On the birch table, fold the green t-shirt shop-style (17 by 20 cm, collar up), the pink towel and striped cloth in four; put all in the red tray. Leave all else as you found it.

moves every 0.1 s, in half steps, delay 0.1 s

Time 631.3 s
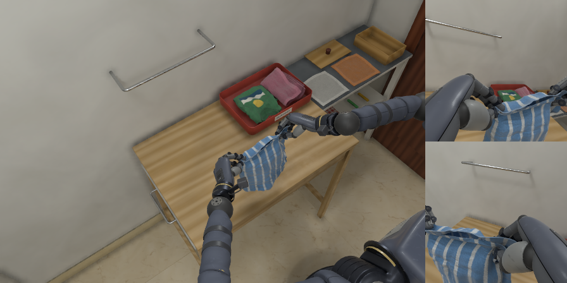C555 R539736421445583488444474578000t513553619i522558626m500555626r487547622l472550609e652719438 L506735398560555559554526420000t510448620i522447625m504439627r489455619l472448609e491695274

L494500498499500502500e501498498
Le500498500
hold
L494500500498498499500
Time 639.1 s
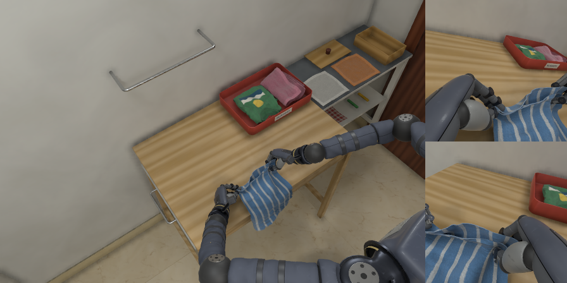C555 R532800429461588473444500583000t513553619i522558626m500555626r487547622l472550609e643739431 L500800407567560545556500417000t510448620i522447625m504439627r489455619l472448609e488719309

R480504530499500498500 L478504529e505500535
R482504528 L481504526496498501500e505498535
R483502526498500499500 L483502526e506504526
R486502523496502499500 L484504523496500501500e506506524
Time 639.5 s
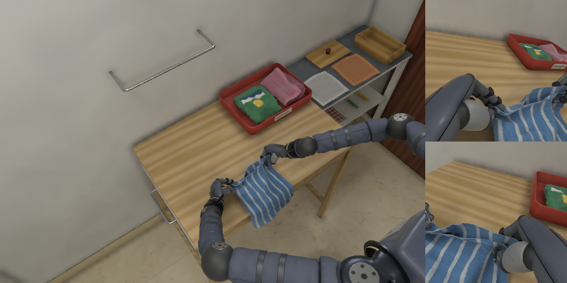C555 R528801435463588472443502582000t513553619i522558626m500555626r487547622l472550609e638737430 L496801413566562543556497417000t510448620i522447625m504439627r489455619l472448609e490719316

R486502521 L484504521496500501500e506506524
R486502521499500498500 L486500521
R488502522 L487502519498500501500
R487498519 L487500517498500501500
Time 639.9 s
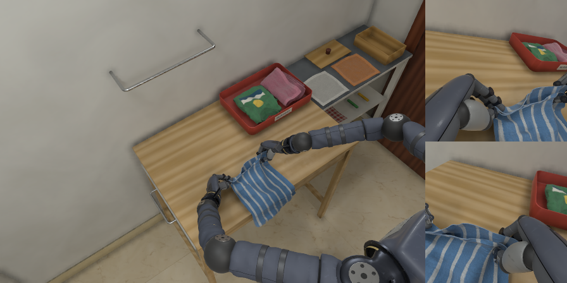C555 R525802440464588470444505582000t513553619i522558626m500555626r487547622l472550609e634736429 L493802418566563541556495417000t510448620i522447625m504439627r489455619l472448609e491720321

R489500518 L488500515498500501500e506504518
R493500511 L491500510e504504509
hold
hold
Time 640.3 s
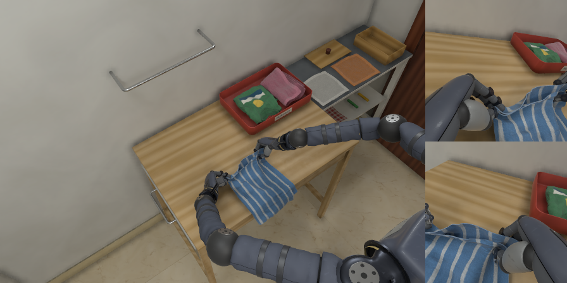C555 R523802443464588470444505583000t513553619i522558626m500555626r487547622l472550609e632736428 L491802421565564540556495417000t510448620i522447625m504439627r489455619l472448609e492720324

R502498501
hold
hold
hold
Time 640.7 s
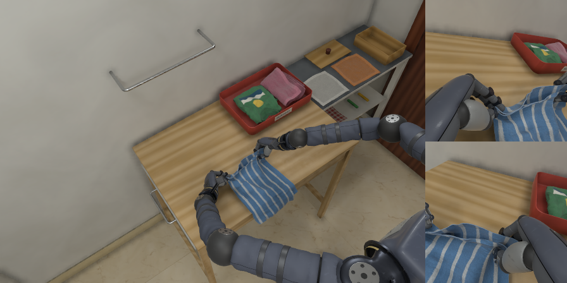C555 R523802443464588470444505583000t513553619i522558626m500555626r487547622l472550609e632736428 L491802421565564540556495417000t510448620i522447625m504439627r489455619l472448609e492720324

hold
hold
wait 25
R499500504 L498500501
R498500506 L497500505
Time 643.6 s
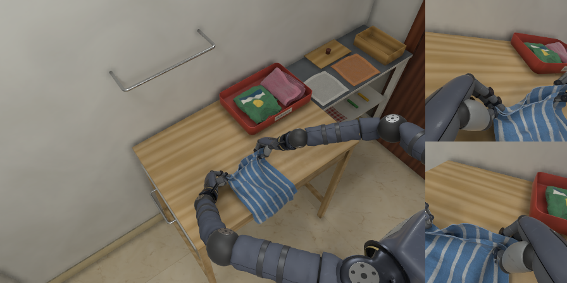C555 R523802443464588470444505583000t513553619i522558626m500555626r487547622l472550609e632736428 L491802421565564540556495417000t510448620i522447625m504439627r489455619l472448609e492720324

R496498509 L496500507498500501500e501506502
R495498513 L493498511
R493498513 L491498512
R493498513 L493500513499500504500
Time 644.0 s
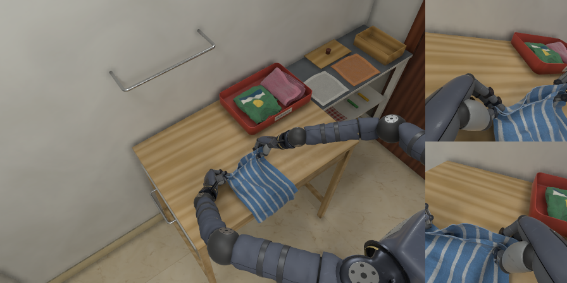C555 R522802445464588470444505583000t513553619i522558626m500555626r487547622l472550609e630736427 L490802423565565540556495417000t510448620i522447625m504439627r489455619l472448609e493721326

R492498514 L493500513
R494498515 L493498513498500501500
R496498509 L494498509498500501500
R496498507 L496498507e502506501
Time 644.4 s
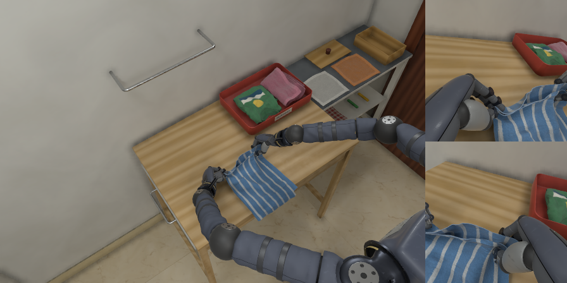C555 R520802448464588470444505583000t513553619i522558626m500555626r487547622l472550609e628736426 L488802426564566539556495417000t510448620i522447625m504439627r489455619l472448609e494721329

Le500508494
hold
hold
hold
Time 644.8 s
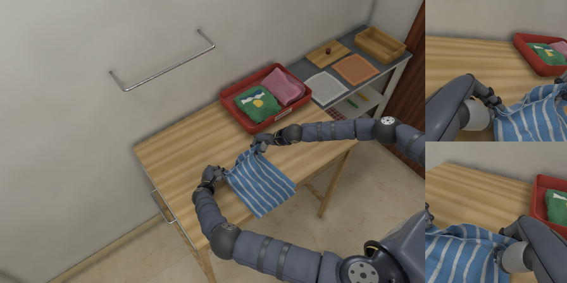C555 R520802448464588470444505583000t513553619i522558626m500555626r487547622l472550609e627736426 L488801426564567539556495417000t510448620i522447625m504439627r489455619l472448609e494722328

hold
hold
hold
hold
hold
hold
hold
hold
hold
L498500499
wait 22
R502492499501500502500 L501494496501500502500
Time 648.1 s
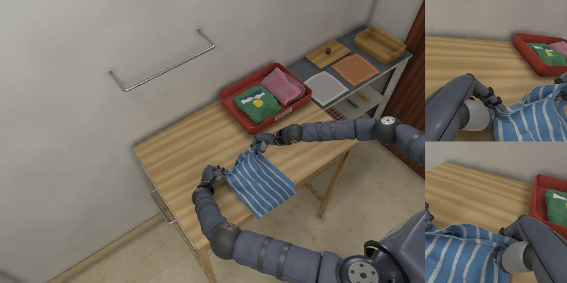C555 R520802448464588470444505583000t513553619i522558626m500555626r487547622l472550609e627736426 L488801426564567539556495417000t510448620i522447625m504439627r489455619l472448609e494722328

R505486497505500503500e512488511 L503486497505500503500
R505484495507500504500 L503482495507500506500
R505484495507500506500 L504484493507500506500
R508484494507500506500 L504484493509500506500
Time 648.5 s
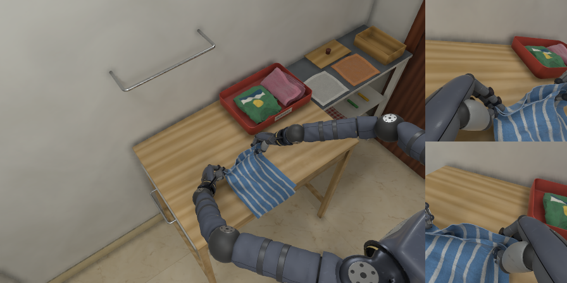C555 R521799447461588474444500583000t513553619i522558626m500555626r487547622l472550609e630734428 L489799425562567541556499417000t510448620i522447625m504439627r489455619l472448609e492722324

R508484492507500506500 L504484493509500506500
R508486492509500506500 L507484489509500506500
R509486488511500507500 L509486488511500507500
R514486485511500507500 L511488482511498507500
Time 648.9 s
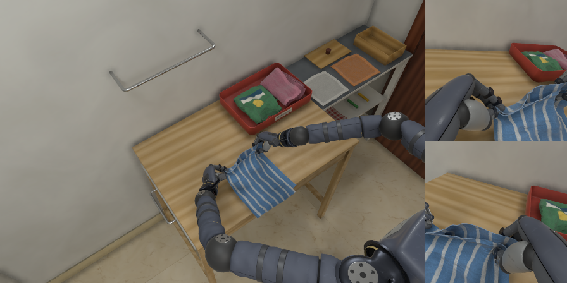C555 R522796446457588480444491582000t513553619i522558626m500555626r487547622l472550609e635735430 L490795424558567546556509417000t510448620i522447625m504439627r489455619l472448609e491723317

R517484482511500507500e531510508 L514486479510498509500
R519486476512500509500e531514506 L519484476512500511500
R521488475514500510500e534522503 L519486474513500512500
R524490473515500512500e533528500 L520490472515500512500
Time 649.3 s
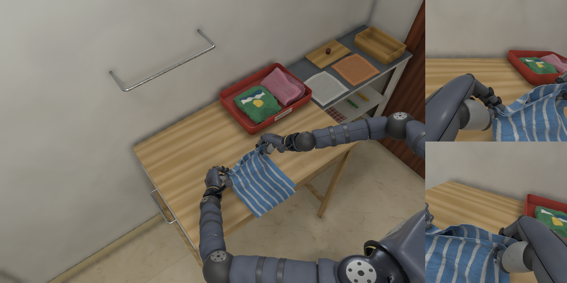C555 R526793441452587488445480581000t513553619i522558626m500555626r487547622l472550609e642739431 L494792419553567552555520419000t510448620i522447625m504439627r489455619l472448609e490728306

R524492471515500512500 L522492471515500512500
R524494471515500512500 L522494471515500512500
R524494471517500515500 L523494469517500513500
R525496469517498515500 L523496467519498513500
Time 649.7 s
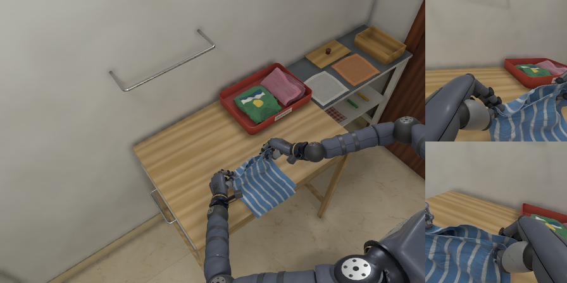C555 R530791435444583499447465578000t513553619i522557626m500555627r487547622l472550609e649746429 L498791413547565560552534422000t510448620i522447625m504439627r489455619l472448609e493739293

R527498468517498515500 L525496467519498515500
R527500468519500515500 L523500467519500515500
R527502470519500515500e530536481 L523502469519500515500
R524506471519498515500e528534480 L525506469519498513500
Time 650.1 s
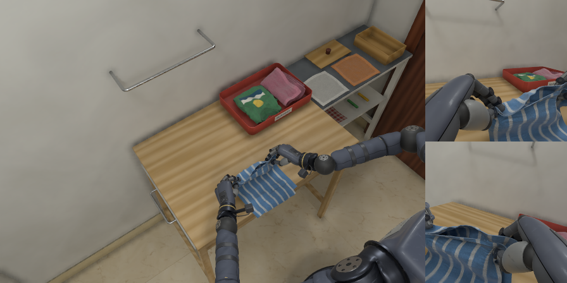C555 R535791429435576509452450572000t513553619i522557626m500555626r487547622l472550609e656755425 L503790407540561569548550428000t510447620i522447625m504439627r489455619l472448609e501751281

R524510471519498515500e528536479 L523510469519498513500
R526512472519500515500e527538474 L522514471519500513500
R524512473519500515500e526534474 L522512473519500513500
R523516475517500513500e523532475 L522514473519498513500
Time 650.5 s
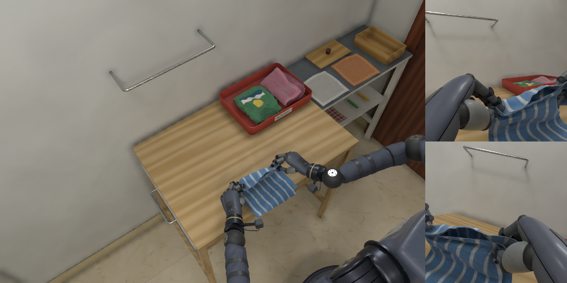C555 R539792423429568517456437564000t513553619i522557626m500555627r487547622l472550609e661762420 L507792402535555576544562435000t510447620i522448625m504439627r489455619l472448609e510761274

R521518476517498513500e519528476 L519516474519498513500
R521518476517498513500e516524477 L519518476517498513500
R520518478517500513500e514522479 L518518478515500512500
R518520480515500512500 L516520477516500510500
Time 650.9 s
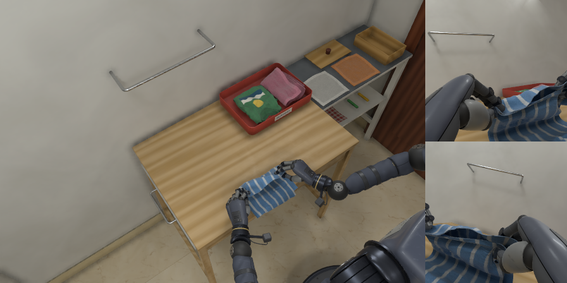C555 R544795418422557526463424554000t513553619i522557626m500555627r487547622l472550609e665767415 L511795396528547584537575445000t510447620i522448625m504439627r489455619l472448609e519768269

R515522481514500510500m505485492 L516520479514498510500
R516522486512500509500 L515520483514498510500
R516522486512500509500 L512522485512500509500
R514520487513500507500 L512520487513500507500
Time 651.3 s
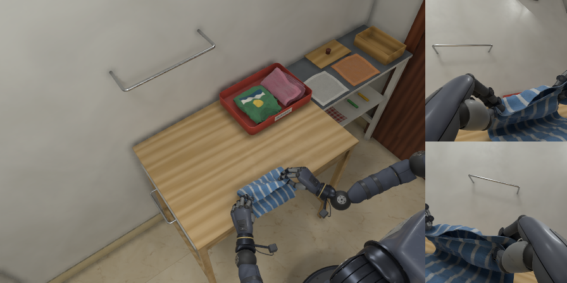C555 R546799415419549531468418548000t515553619i523557626m505556627r487547622l472550609e666771411 L514799392524541588532582453000t509447620i522448625m504439627r489455619l472448609e525772268

R511520488511500507500 L509518488511500507500
R509518490509500506500 L509516488509500506500
R509518490509500506500 L509516490509500504500
R508518492509500504500 L508516492509500504500
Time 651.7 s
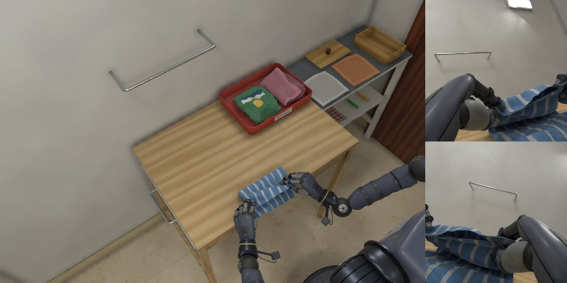C555 R548802412416542534473413541000t515553619i523558626m505557627r487547622l472550609e665774409 L516802389522536591527587459000t509447620i522448625m504438627r489455619l472448609e529774268

R510518494507500504500 L508516492509500504500
R508516494507500504500 L508514492507502504500
R507514496507500504500 L508514494505502503500
R505510497 L505508497504500501500
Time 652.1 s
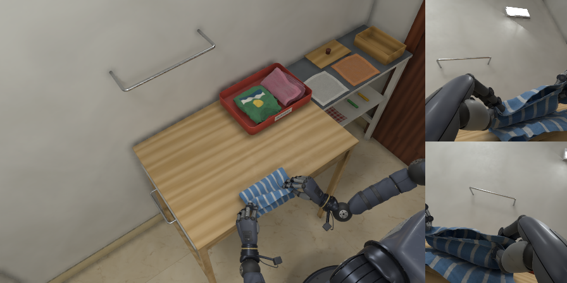C555 R550806410415537537476410535000t515553619i523558626m505557627r487547622l472550609e664775407 L517806387521531593524590464000t509447620i522448625m504438627r489455619l472448609e531776270

hold
hold
hold
R499496504 L499494504
R498490508 L497490505
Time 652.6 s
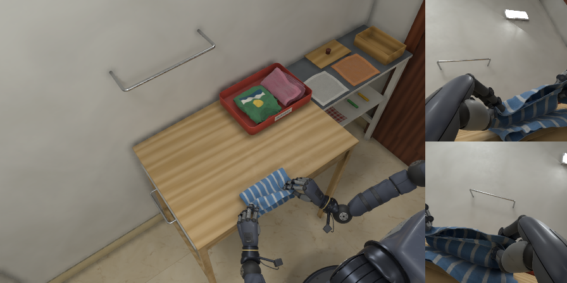C555 R550806409414536537476409535000t515553619i523558626m505557627r487547622l472550609e664775406 L518806387521531593524590465000t509447620i522448625m504438627r489455619l472448609e531776270

R497486510498500499500 L497486505
R497486510 L498484506499500498500
R497484512499500498500 L498484508
R496482514499500498500 L496482507497502497500
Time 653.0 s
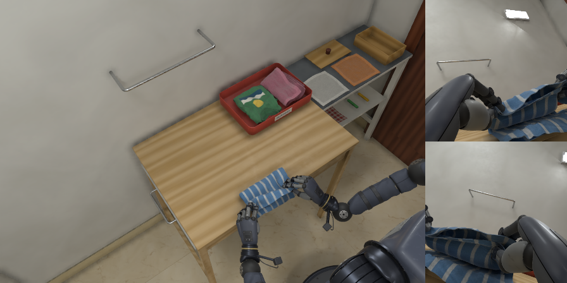C555 R549802411415537536476410536000t515553619i523558626m505557627r487547622l472550609e665774408 L517803388521531593524590464000t509447620i522448625m504438627r489455619l472448609e530776269

R495480517497500497500 L493480511
R492478521497500497500 L493480513497500497500
R489478528497500497500e497482520 L491478518497500497500
R487478532497500497500e494480521 L488476524497500497500
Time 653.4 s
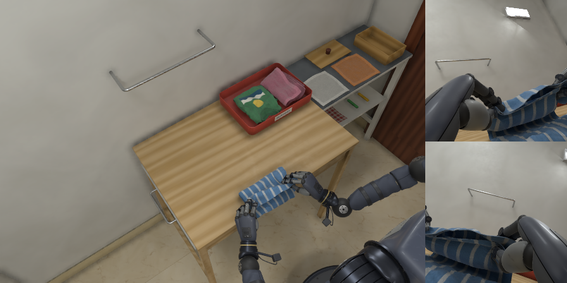C555 R547798414415539536475411538000t515553619i523558626m505557627r487547622l472550609e665772411 L516799391522533592525589462000t509447620i522448625m504438627r489455619l472448609e528774269

R485480535497500497500e494482521 L485480525497500497500
R485484533497500497500m500483491 L488484522
R494494521 L495496511
R504508507502500501500 L502510499502500501500
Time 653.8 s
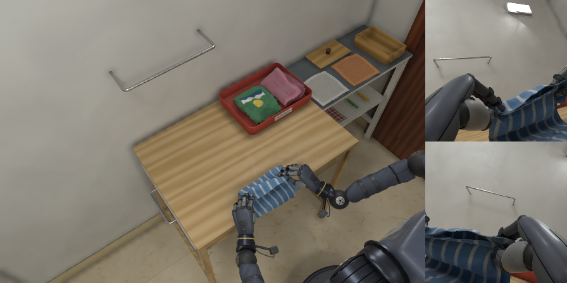C555 R545795420416541535473412540000t516553619i523558626m505557628r487547622l472550609e664769414 L514796395522535591526588460000t509447620i522448625m504438627r489455619l472448609e526774271

R512524495505500503500 L509522488506500502500
R515534490509500504500 L510528484509500504500
R513536489509500504500 L510530486509500504500
R512530493507502504500 L509526490507500504500
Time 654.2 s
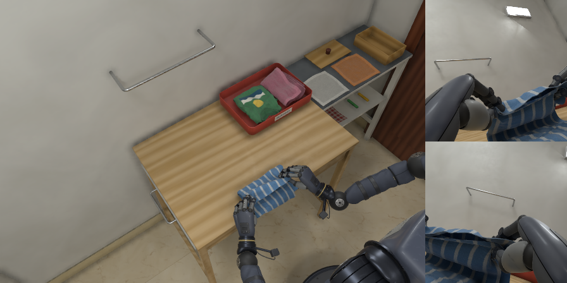C555 R547801417414537536476409535000t516553619i523558626m506557628r487547622l472550609e663772411 L516801392521530593524591465000t509447620i522448625m504438627r489455619l472448609e529776272

R512526493505502503500 L506522491505500503500
R510522492505500503500 L506518491505500503500
R510518494505500503500 L504514493
R507516496 L503512495504500501500
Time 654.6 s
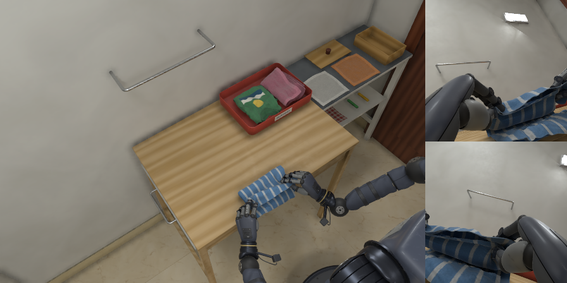C555 R549805415413533538479407531000t516553619i523558626m506557628r487547622l472550609e662774408 L517805390520528594521592468000t509447620i522448625m504438627r489455619l472448609e531778273

R507516498504500501500 L503512497504500501500
R506512500503500503500 L503510497504502501500
R506508502
L500502500
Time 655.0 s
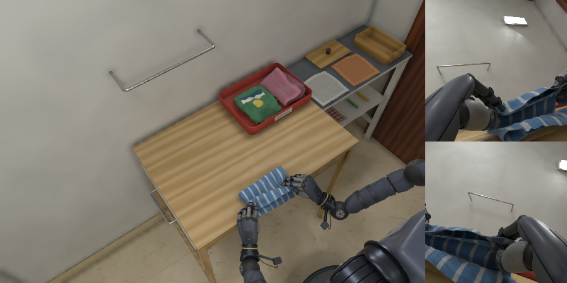C555 R549807414413530539480407530000t516553619i523558626m506557628r487547622l472550609e662775406 L518807390520526594520593470000t509447620i522448625m504438627r489455619l472448609e532779274

L498500499500500500500
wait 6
Rt505526483 Lt511471481i497521489
Rt503517490i496479491m499487493r500503500l500502500 L499498502502500501500t509480488i498515492m501515493r500497501l500498500
R501498504502500501500t501497500i497492496m499496496r500508500l499507500 Lt507501500i498502498m500507496r499490502l500495500
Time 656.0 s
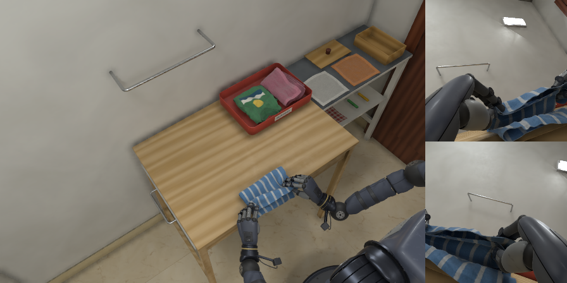C555 R549807414413530539480406530000t516553619i523558627m506557628r487547622l472550609e662775406 L518807389520526594520593470000t509447620i522448625m504438627r489455619l472448609e532779274

Rt500485505i498499499m499501498r500511501l499509500 L500496500502500501500t506514504i499496500m500505497r499489502l500494500
R501498504502500501500t500478506i498504499m500506498r501508500l500512500 L498496499t506522505i499489501m500500498r499486502l500492500
R501498504t500482505i499501499m500504499r500506500l501506500 L500496500502500501500t509522506i499490502m501503498r500493501l500494500
R499496502502500501500t500486501i499507499m500507499r500507499l501508500 Lt508521503i499487501m501496499r500492501l500493500
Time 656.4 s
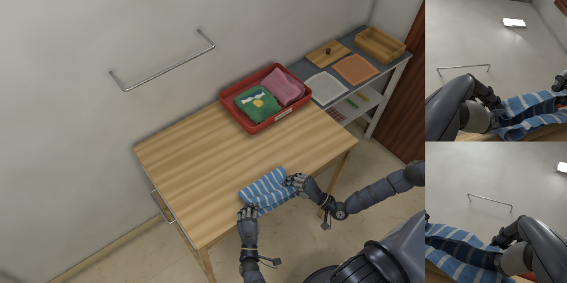C555 R550807414413529539481406528008t515536624i521559626m504559625r488558622l472561609e662775407 L517807389519525595519594471007t513462623i521442625m504440625r487441621l472441609e532779274

Rt500497500i500503500m500502500r500505500l501503500 L503496503t501506501i500495500m500497500r500497500l500495500
R499498502t500497499i500505500m500504500r500506500l500506500 L501496502502500501500t498502499i500496499m500495500r500495500l500493500
R500496500502500501500i500504501m500504501r500505500l500504500 Li500499500m500496500r500496500
Rt500498500i500503500 L502498501502500501500t499500499i500499500
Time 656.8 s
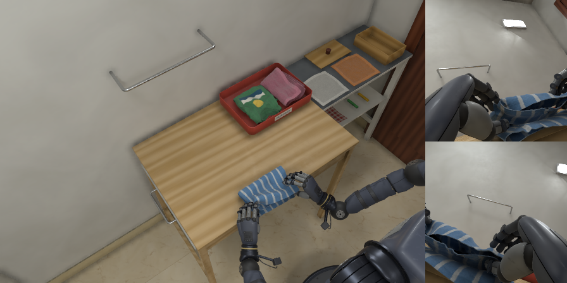C555 R550806414413529539481406527022t515528624i521565625m504565625r488566622l472568609e662775407 L517806390519524595518594472023t515473624i521434625m504435625r488434622l472432609e532779275

R500498500i500502500m500502500l500502500 Li500499500m500498500r500498500l500498500
R501500502t500499500 L499500498502500501500
R505500503501500502500 L497500497
R509500506 L495500497502500501500
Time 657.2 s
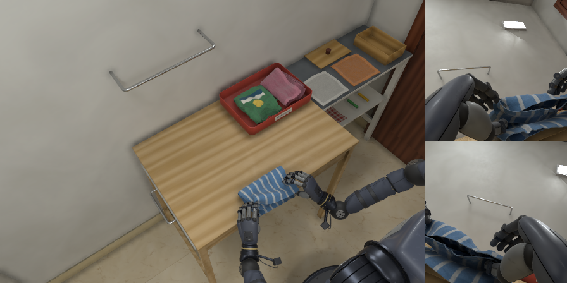C555 R550806414413528539482405527025t515527624i521567625m504567625r488568622l472570609e662775407 L517806389519523595518595473025t515473624i521433625m504433625r488432622l472431609e532779275

R511500507502500501500 L493500496
R513500507502500501500 L491500494501500502500
R514502508 L491500494501500502500
R516502510501500502500 L492500492504500501500
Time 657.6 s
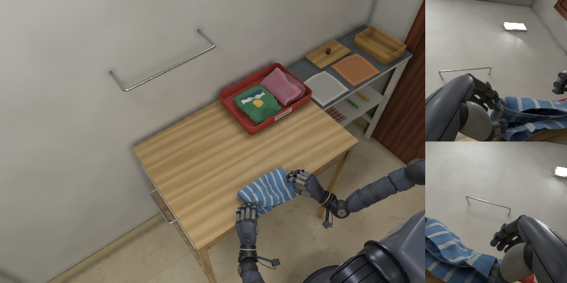C555 R553806416412527540483405525026t515526624i521567625m504567625r488568622l472570609e664774408 L515806388519522596517595474025t515473624i521433625m504433625r488432622l472430609e532779275

R518500511503500503500 L492500492
R520500511 L492500492501500502500
R522500512502500501500 L490500491501500502500
R522502512502500501500 L490502491
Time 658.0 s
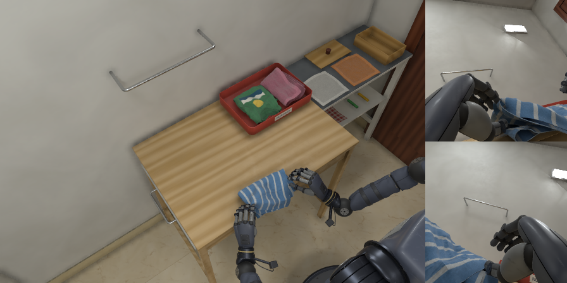C555 R556806418412525540484404524026t515526624i521567625m504567625r488568622l472570609e667773409 L514806387518521596516596476025t515473624i521433625m504433625r488432622l472430609e531778275

R522502512503500503500m500501500 L490502491504500501500t500501500
R522502512 L488500491
R522502512t500499500i500501500r500501500l500501500 L488500491501500502500i500499500m500499500r500499500l500499500
R524500512502500501500 L488500489501500502500
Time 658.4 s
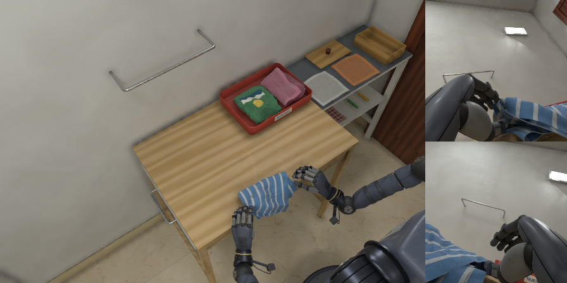C555 R561806421412523541485404522026t515527624i521567625m504568625r488568622l472570609e670772410 L511806385518519596515596478026t515474624i521433625m504433625r488432622l472430609e530778275

R524502512503500503500 L490502489503500503500t500501500
R524502510503500503500e508492508 L490502489
R524502510 L490502491502500501500
R514500508 L491502494
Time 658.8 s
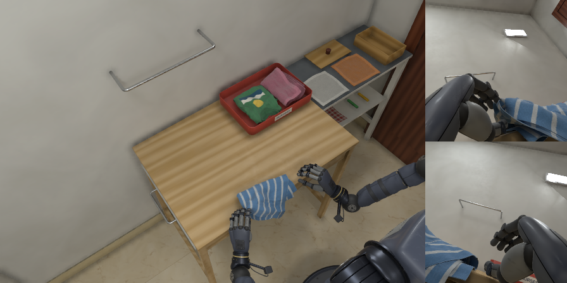C555 R567807424411521541486403520027t515526624i521568625m504568625r488569622l472570609e673771412 L509807382518518597514597480027t515474624i521432625m504432625r488431622l472430609e530778275

R506500502
hold
hold
hold
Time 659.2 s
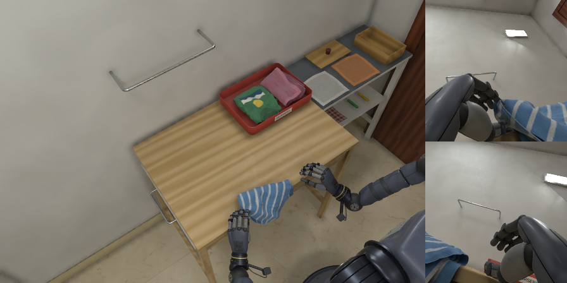C555 R567807424411521541486403520027t515526624i521568625m504568625r488569622l472570609e673771412 L508807382518518597514597480027t515475624i521432625m504432625r488431622l472430609e530778276

hold
hold
hold
hold
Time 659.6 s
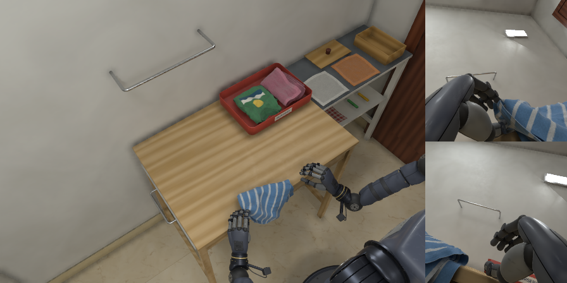C555 R567807424411521541486403520027t515526624i521568625m504568625r488569622l472570609e673771412 L508807382518518597514597480027t515475624i521432625m504432625r488431622l472430609e530778275

hold
R500488500501498496500t500499500m500501500r500501500l500501500
R502476499501496490500i500501500
R502470501502494486500
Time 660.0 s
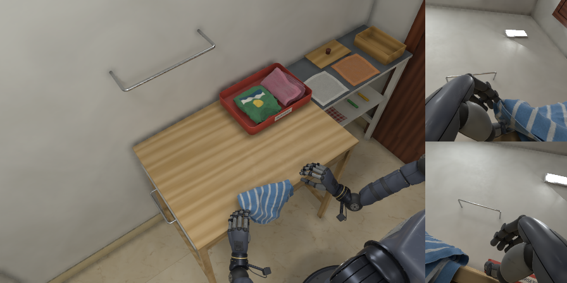C555 R567805424411523540484403520028t515525624i521568625m504568625r487569622l472571609e675769413 L508807382518518597514597480027t515475624i521432625m504432625r488431622l472430609e530778275

R502470499500492485500t500498500i500502500m500502500r500502500l500502500
R502472499500490484500
R500474500500490484500t500496500i500504500m500504500r500504500l500504500
R498476501501490482500
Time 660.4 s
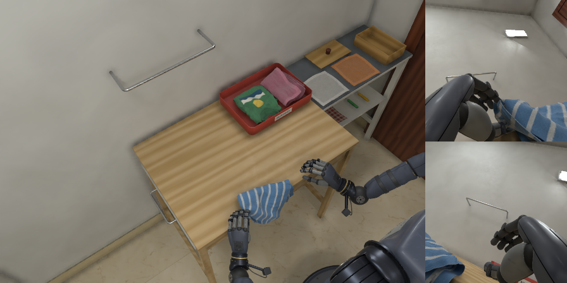C555 R568799423413533535472406518032t515524624i521570625m504570625r487571622l472573609e681762418 L508807382518518597514597480027t515475624i521432625m504432625r488431622l472430609e530778275

R498476501501490480500t500496500i500504500m500504500r500503500l500504500
R494476498501488480500t500496500i500504500m500504500r500504500l500504500
R486476496499488479500t500496500
R477476494500488477500t500495500i500504500m500504500r500505500l500504500
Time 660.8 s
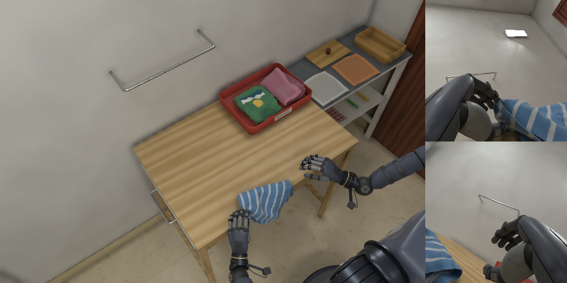C555 R567795423416546529457411515041t515519624i521575625m504575625r487576622l472578609e685755423 L508807382518518597514597480027t515475624i521432625m504432625r488431622l472430609e530778276

R473476493500488475500i500503500m500503500
R470478490500486475500t500494500i500505500m500505500r500505500l500505500
R468482487500486475500t500497500i500503500m500503500r500503500l500503500e477468525
R466486487500486475500t501494500i500506500m500506500r500506500l501504500e468464527
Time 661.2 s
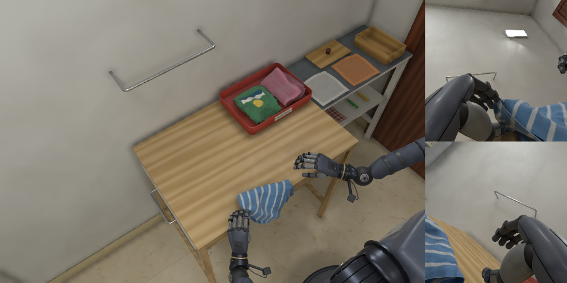C555 R561791421423560521440420511052t514513624i521580625m504580625r487581622l472583609e683749428 L508807382518518597514597480027t515475624i521432625m504432625r488431622l472430609e530778275

R464488488500486475500t501497500i500503500m500503500r500503500l500503500e461460529
R466492489501486473500t500494500i500506500m500506500r500506500l500504500
R466496489501486473500t500497500i500503500m500503500r500503500l500503500
R464496488501486473500t500493500i500506500m500506500r500506500l500506499
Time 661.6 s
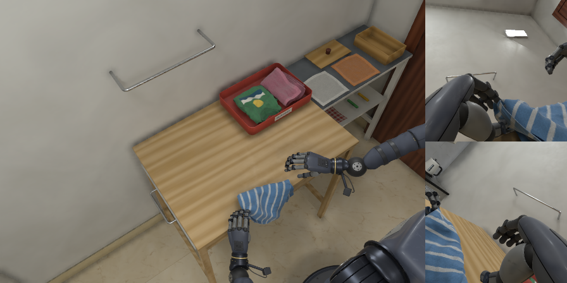C555 R553789418436575513424435503064t515508624i521586625m504586625r487587622l473588609e673739434 L508807382518518597514597480027t515475624i521432625m504432625r488431622l472430609e529778275

R462498488499486473500t500497500i500503500m500503500r500503500l500501500
R460498487499488473500t500493500i500507500m500507500r500506500l500506498
R460500487500488475500t500497500i500503500m500504500r500503500l500503499
R460500487500486475500t500493500i500506500m500507500r500506500l500506497
